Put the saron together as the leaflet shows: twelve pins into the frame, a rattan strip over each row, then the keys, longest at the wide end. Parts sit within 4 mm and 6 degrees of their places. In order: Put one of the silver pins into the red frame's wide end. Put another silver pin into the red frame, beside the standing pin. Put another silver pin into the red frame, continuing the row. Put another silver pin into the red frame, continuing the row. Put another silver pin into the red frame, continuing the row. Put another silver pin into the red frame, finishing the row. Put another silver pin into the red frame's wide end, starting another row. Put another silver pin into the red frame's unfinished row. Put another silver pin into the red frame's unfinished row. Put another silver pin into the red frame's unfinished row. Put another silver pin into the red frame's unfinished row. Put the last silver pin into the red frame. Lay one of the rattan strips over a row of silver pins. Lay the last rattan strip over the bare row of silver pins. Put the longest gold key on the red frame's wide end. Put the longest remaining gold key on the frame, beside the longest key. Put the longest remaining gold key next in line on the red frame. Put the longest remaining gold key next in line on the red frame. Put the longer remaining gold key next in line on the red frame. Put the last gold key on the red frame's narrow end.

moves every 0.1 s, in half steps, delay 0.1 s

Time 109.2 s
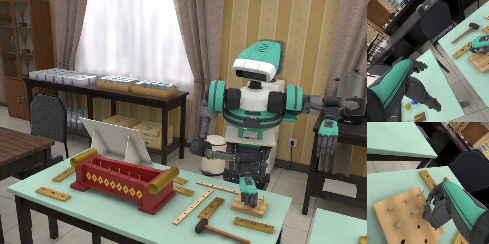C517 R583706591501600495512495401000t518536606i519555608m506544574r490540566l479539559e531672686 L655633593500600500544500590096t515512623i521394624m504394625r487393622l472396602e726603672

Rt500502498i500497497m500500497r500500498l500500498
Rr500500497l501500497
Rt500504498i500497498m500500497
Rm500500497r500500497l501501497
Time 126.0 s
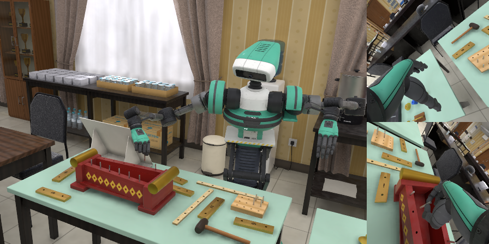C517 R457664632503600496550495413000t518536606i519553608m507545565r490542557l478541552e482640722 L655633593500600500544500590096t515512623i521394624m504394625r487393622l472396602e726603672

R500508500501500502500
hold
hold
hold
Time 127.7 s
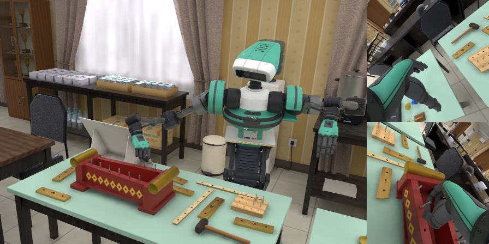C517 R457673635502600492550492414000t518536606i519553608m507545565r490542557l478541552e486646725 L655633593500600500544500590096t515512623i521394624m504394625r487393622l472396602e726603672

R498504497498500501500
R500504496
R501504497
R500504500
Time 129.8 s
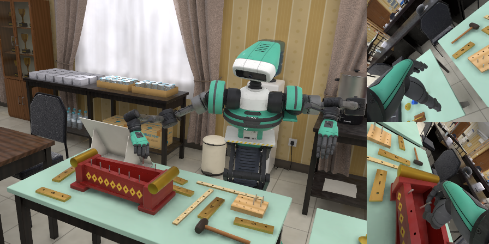C517 R456667630501600492550492414000t517536606i520553608m507545565r490543557l478541552e483642721 L655633593500600500544500590096t515512623i521394624m504394625r487393622l472396602e726603672

R499502503
R502506506
R504508510499500498500
R504506510t501504498
R503508508499500498500
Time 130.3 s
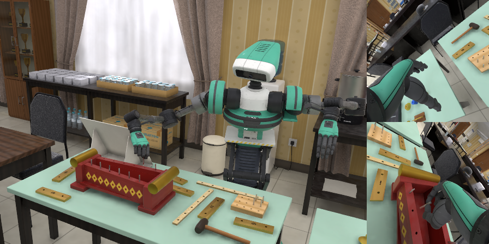C517 R456668631501600491550492414000t517536606i520553608m507545565r490543557l478541552e484643722 L655633593500600500544500590096t515512623i521394624m504394625r487393622l472396602e726603672

R501508509
R503508508
R503506508499500498500
R502506506
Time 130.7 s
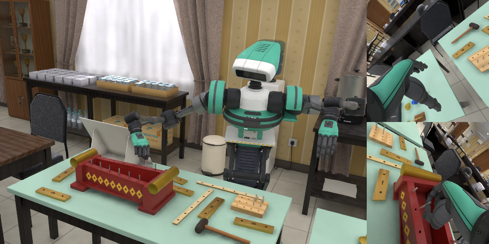C517 R457670633502600491550491414000t517536606i520553608m507545565r490543557l478541552e485645724 L655633593500600500544500590096t515512623i521394624m504394625r487393622l472396602e726603672

R502508506
R500508504498500501500
R500506504
R500506504499500498500
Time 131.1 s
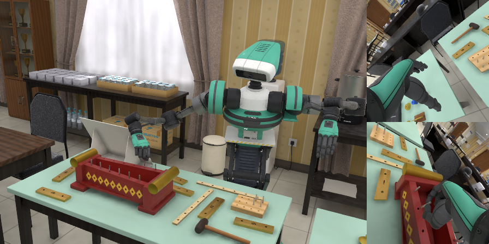C517 R457671634503599490549490414000t517536606i520553608m507545565r490543557l478541552e486646725 L655633593500600500544500590096t515512623i521394624m504394625r487393622l472396602e726603672

R501508502
R500508500
R501506497t502503499
R500504496
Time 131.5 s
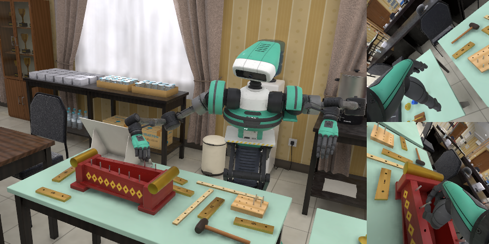C517 R457673635503599489549489414000t517536606i520553608m507545565r490543557l478541552e487647725 L655633593500600500544500590096t515512623i521394624m504394625r487393622l472396602e726603672

R500504496
R499504498
R499504498
R500506500
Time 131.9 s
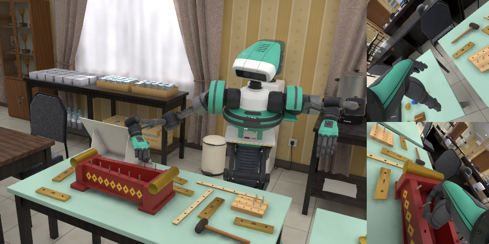C517 R457674634503599489549489414000t518536606i520553608m507545565r490543557l478541552e487647724 L655633593500600500544500590096t515512623i521394624m504394625r487393622l472396602e726603672

R500506500
R501508502
R501508502
R501510502
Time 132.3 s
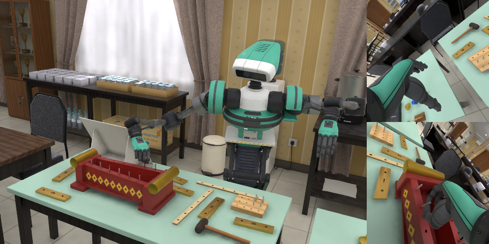C517 R457675634503599489549489414000t518536606i520553608m507545565r490543557l478541552e487648724 L655633593500600500544500590096t515512623i521394624m504394625r487393622l472396602e726603672

R500510500
R500510500
R500508500
hold
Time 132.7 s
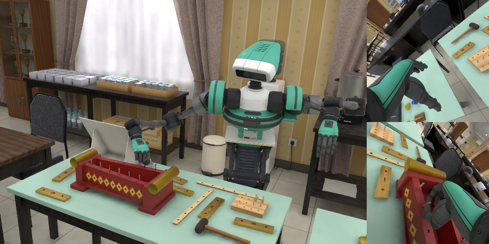C517 R457678634503599489549489414000t518536606i520553608m507545565r490543557l478541552e488649725 L655633593500600500544500590096t515512623i521394624m504394625r487393622l472396602e726603672

R500502500
R500502500
hold
hold
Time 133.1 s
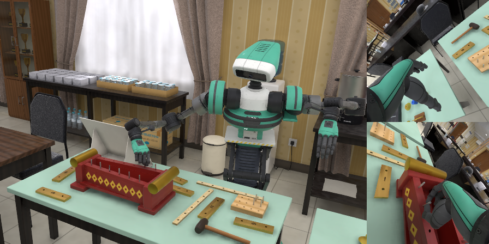C517 R457679634503599489549489414000t518536606i520553608m507545565r490543557l478541552e488649725 L655633593500600500544500590096t515512623i521394624m504394625r487393622l472396602e726603672

Rt500502499i500498498
Rt500501500i500499500
Rt500499500i500501500
R500496500t500498500i500502500
R500480500t500497500i500502500
R504464500t500497500i500503500
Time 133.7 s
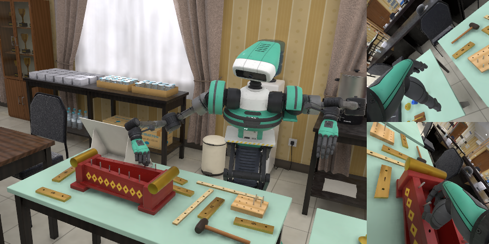C517 R457678634504599489549489414000t518534606i519555608m507545565r490543557l478541552e488649725 L655633593500600500544500590096t515512623i521394624m504394625r487393622l472396602e726603672

R525458494500502500500t500495500i499508500m500499503r500499502l500499502
R551464487500504500500t500497500m500499505r500498504l500499504
R580478480501506502500t500499500m500500506r500500504l500499503
R598492476503508501500m500500506r500500504l501498503
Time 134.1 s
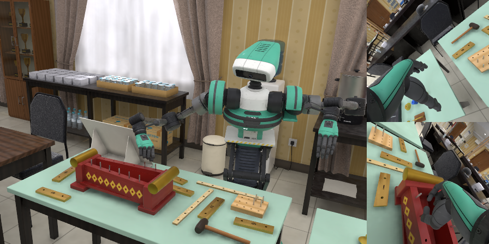C517 R464670632503599489548489413008t518530606i518562608m507544568r490541560l478540554e488648726 L655633593500600500544500590096t515512623i521394624m504394625r487393622l472396602e726603672

R608498472502510499500r500501503l501498503
R608498472502510499500i499500499m500499503r500500502
R608498472499508498500r500500502
R608498472499508498500l500500501
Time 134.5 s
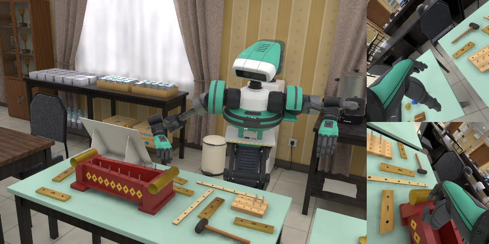C517 R487670626501600491541491409007t518531606i518563608m507544574r490542564l479538558e491652728 L655633593500600500544500590096t515512623i521394624m504394625r487393622l472396602e726603672

R608500472502508499500r500499501
R608502472502510499500r500499501l500501501
R608504472499510498500
R608508472499508498500r500499501l500501501
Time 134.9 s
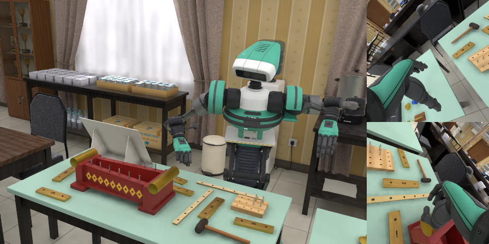C517 R510671620501600492535492407007t518531606i518563608m507543574r490541565l479539559e492654724 L655633593500600500544500590096t515512623i521394624m504394625r487393622l472396602e726603672

R607514471502508499500
R605518472502510499500
R603524473501510497500
R603528473499508498500
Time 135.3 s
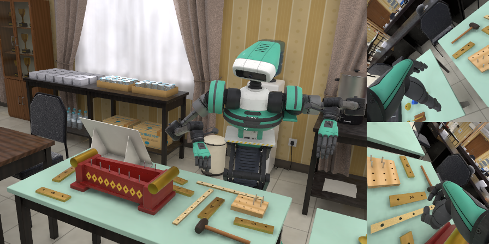C517 R533674614501600493529493404007t518531606i518563608m507543574r490540566l478539559e495658714 L655633593500600500544500590096t515512623i521394624m504394625r487393622l472396602e726603672

R603530473500508500500
R602532474502510499500
R602534474502510499500
R602534474500508500500
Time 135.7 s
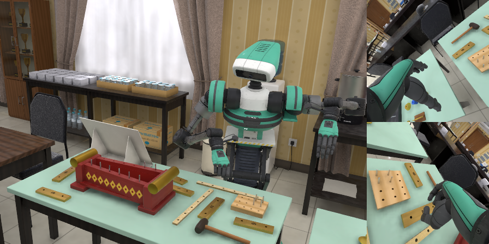C517 R555681608501600495522495403007t518531606i518563608m507543574r490540566l478539559e506666702 L655633593500600500544500590096t515512623i521394624m504394625r487393622l472396602e726603672

R602532474500508500500
R602532474502510499500
R596532475501508497500
R585532477499508498500
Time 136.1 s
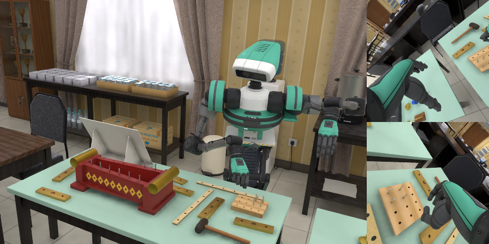C517 R577689602500600496515496401007t518531606i518563608m507543574r490540566l478539559e522672692 L655633593500600500544500590096t515512623i521394624m504394625r487393622l472396602e726603672

R554534485
R526534493
R506522498500500500500
hold
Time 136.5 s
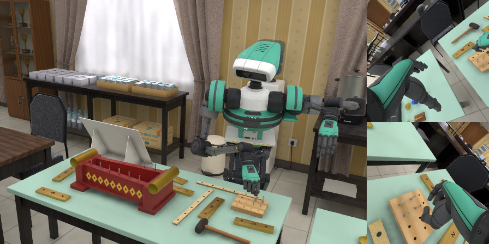C517 R587696599500600495513496401007t518531606i518563608m507543574r490540566l478539559e532674688 L655633593500600500544500590096t515512623i521394624m504394625r487393622l472396602e726603672

R498500501
hold
R500502500
R506512501
R509526504e498500504
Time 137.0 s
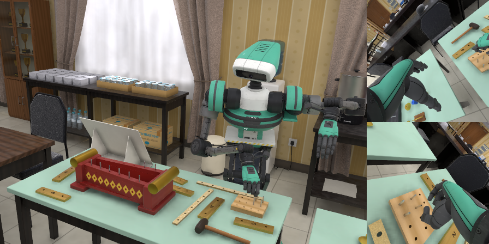C517 R587696599500600495513495401007t518531606i518563608m507543574r490540566l478539559e532674689 L655633593500600500544500590096t515512623i521394624m504394625r487393622l472396602e726603672

R508532502e493500504
R504534500499502498500e496502505
R503532501
R500528500
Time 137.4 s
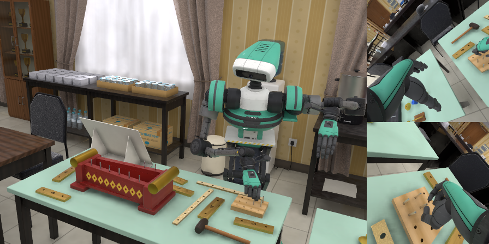C517 R588703600500600495512495401007t518531606i518563608m507543574r490540566l478539559e531674690 L655633593500600500544500590096t515512623i521394624m504394625r487393622l472396602e726603672

R500514500
hold
hold
Rt500505500i501495500
hold
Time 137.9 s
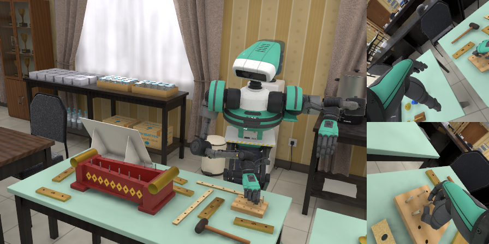C517 R588706600501600495512495401007t518531606i518563608m507543574r490540566l478539559e531674691 L655633593500600500544500590096t515512623i521394624m504394625r487393622l472396602e726603672

hold
Ri500495500
Ri500495500
Rt499501500i500495500
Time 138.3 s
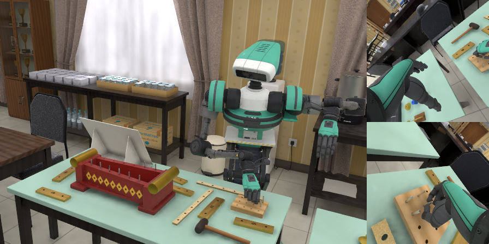C517 R588706600501600495512495401000t518536606i519557608m507543574r490540566l478539559e531674691 L655633593500600500544500590096t515512623i521394624m504394625r487393622l472396602e726603672

Rt500503500i501495500
Rt500500499i500499499
Rt500502498i500498498m500500497r500500497l501500498
Ri500498498
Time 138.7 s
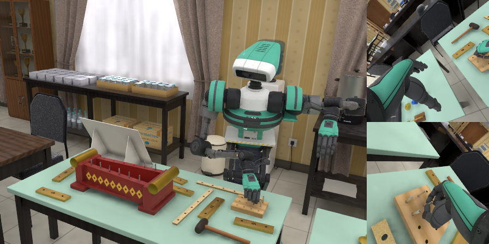C517 R588706600501600495512495401000t518536607i519553609m507543574r490540566l478539559e531674691 L655633593500600500544500590096t515512623i521394624m504394625r487393622l472396602e726603672

Rt501504498i501496498m500500497r500500497l501500497
Rm500500497r500500497
Rm500500497r500500497l500500498
Rt500504499m500500497r500500497l500500498
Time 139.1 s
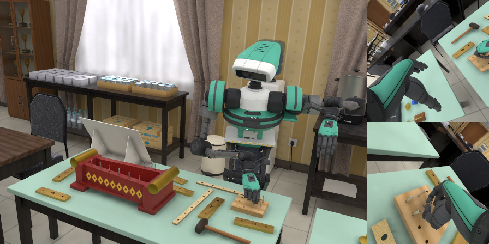C517 R588706600501600495512495401000t518536606i519553607m507543570r490540563l479539557e531674691 L655633593500600500544500590096t515512623i521394624m504394625r487393622l472396602e726603672

Rm500500497l500500498
R500490500m500500497r500501498l500501498
R498472501
R498452501
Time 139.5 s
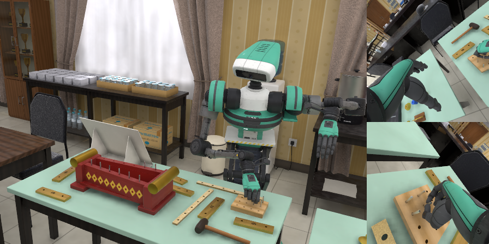C517 R588706600501600495512495401000t518537606i519553608m507544566r491540560l479540554e531674691 L655633593500600500544500590096t515512623i521394624m504394625r487393622l472396602e726603672

R494440502m500501499r499501499l500501499
R482436505
R461440510503502501500
R437448516503504501500
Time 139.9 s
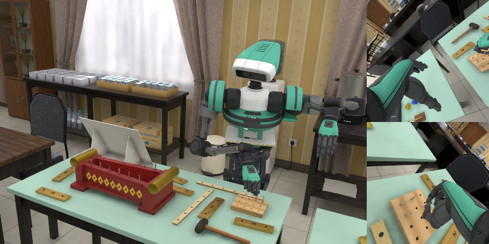C517 R587694600501600495512495401000t518537606i519553608m507544565r490541558l478541553e530673688 L655633593500600500544500590096t515512623i521394624m504394625r487393622l472396602e726603672

R417456522500506500500
R404460525500506500500t501504498r500501499
R398460526501506502500
R400458525501506502500
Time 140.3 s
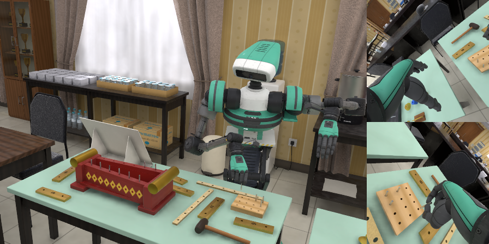C517 R570684604501600495508495400000t518537606i519553608m507544565r490542558l478541553e521672693 L655633593500600500544500590096t515512623i521394624m504394625r487393622l472396602e726603672

R400458525501508502500e440476533
R400458525502508499500
R398458526502506499500
R399460528501506502500
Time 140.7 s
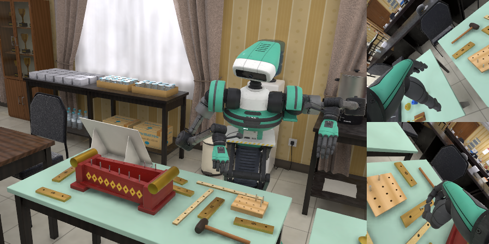C517 R549675610501600495503495400000t518537606i519553608m507544565r490542557l478541553e508667700 L655633593500600500544500590096t515512623i521394624m504394625r487393622l472396602e726603672

R400460525501506502500
R400462525501508502500
R397466525501508502500
R396472526503506501500
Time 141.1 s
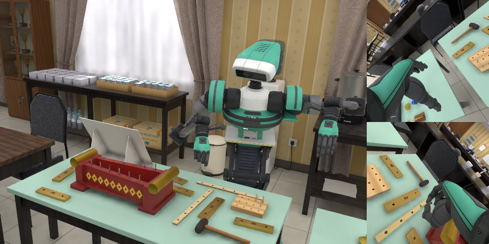C517 R527666615500600495498495400000t518537606i519553608m507544565r490542557l478541553e499662709 L655633593500600500544500590096t515512623i521394624m504394625r487393622l472396602e726603672

R394478527503506501500
R394484527501508502500
R392492528501508502500e499496536
R392496528500508500500
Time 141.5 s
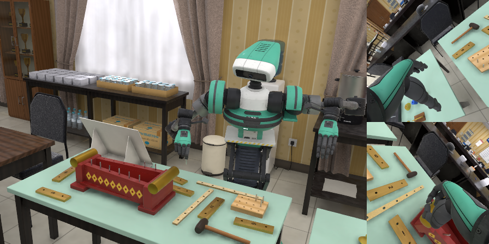C517 R505661621500600496493496400000t518537606i519553608m507544565r490542557l478541553e494657719 L655633593500600500544500590096t515512623i521394624m504394625r487393622l472396602e726603672

R392498528500508500500
R392500528501506502500
R391500526501506502500
R391500526501508502500
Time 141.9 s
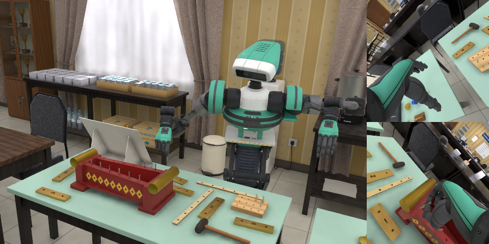C517 R482660627500600495488495401000t518537606i519553608m507544565r490542557l478541553e495657724 L655633593500600500544500590096t515512623i521394624m504394625r487393622l472396602e726603672

R392500528501508502500
R394500527501506502500
R394498527501506502500
R404504525501508502500
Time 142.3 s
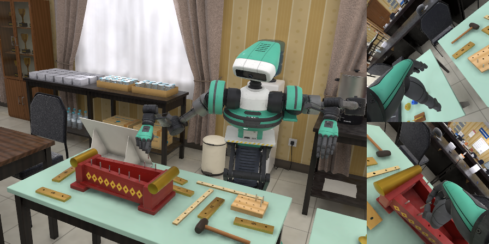C517 R459660633500600496483496401000t518537606i519553608m507544565r490542557l478541553e492654725 L655633593500600500544500590096t515512623i521394624m504394625r487393622l472396602e726603672

R423512520
R449522513
R475530506498502501500
R494528502
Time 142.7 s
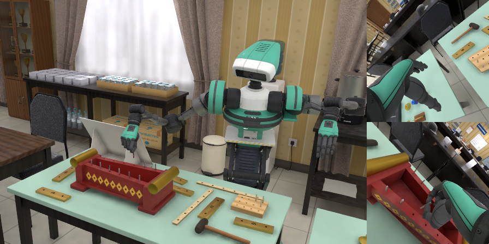C517 R442663637500600496480496402000t518537606i519553608m507544565r490542557l478541553e490651724 L655633593500600500544500590096t515512623i521394624m504394625r487393622l472396602e726603672

R498514501
hold
hold
hold
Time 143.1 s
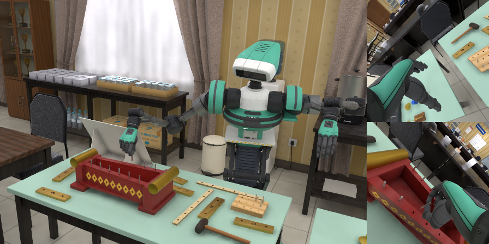C517 R441667638499600496479496402000t518537606i519553608m507544565r490542557l478541553e491652725 L655633593500600500544500590096t515512623i521394624m504394625r487393622l472396602e726603672

R503502501
R505504504
R504506507498500501500
R504508507
R504508507497500502500
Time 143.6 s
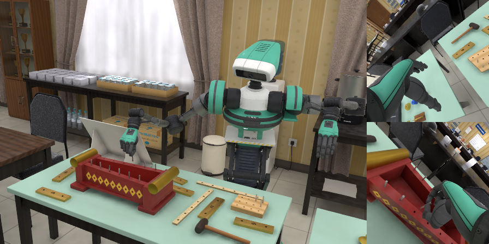C517 R442667638499600495479495402000t518537606i519553608m507544565r490542557l478541553e492653726 L655633593500600500544500590096t515512623i521394624m504394625r487393622l472396602e726603672

R504508507
R504508507498500501500
R506508506498500501500
R506508506498500501500
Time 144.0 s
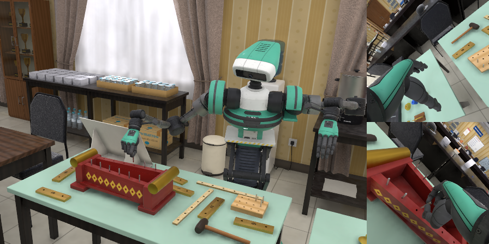C517 R442669640498600494479493402000t518537606i519553608m507544565r490542557l478541553e494655727 L655633593500600500544500590096t515512623i521394624m504394625r487393622l472396602e726603672

R503508505498500501500
R503510505497500502500
R502510503
R502508503
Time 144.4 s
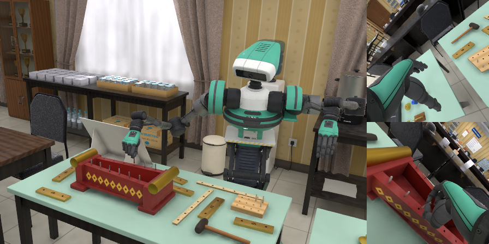C517 R443671641497600492479491403000t518537606i519553608m507544565r490542557l478541553e496657729 L655633593500600500544500590096t515512623i521394624m504394625r487393622l472396602e726603672

R500508500
R499506498
R496506498
R496504498
